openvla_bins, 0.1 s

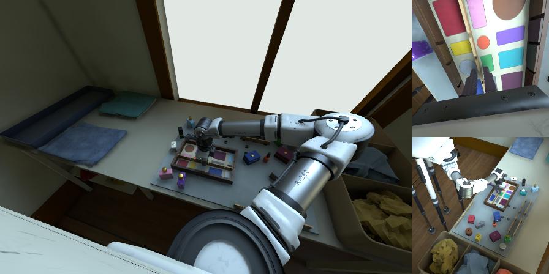R -5 121 673, 0 68 73, 28 -71 65, 16. Base. Camera 621, 0 -68 -74

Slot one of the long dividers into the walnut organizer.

128 128 128 128 128 128 37 128 128 128
